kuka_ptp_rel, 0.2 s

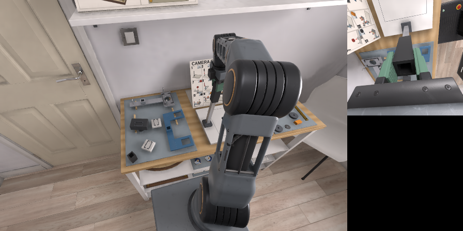R joints 21 16 92 -8 70 73, 480 -187 313, 0 -13 -99, -100 2 0, 32. Torso joints 494. Base. Head -15 50. Camera 14 147 737, 62 -17 -77, -26 -97 0

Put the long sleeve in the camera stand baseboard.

PTP_REL {A1 -3.03, A2 0.05, A3 4.28, A4 -8.92, A5 -4.97, A6 7.50}
GRIP(29.8)
